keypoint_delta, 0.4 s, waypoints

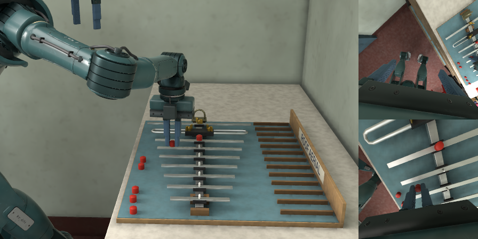R -17 497 1190, 0 100 0, 99 0 -15, 15. L -279 227 1466, 0 100 0, 64 0 -77, 110. Base. Camera 564, 0 34 94, 100 0 0

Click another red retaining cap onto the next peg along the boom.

R538479507516499507479499493 L500500500 B500500500
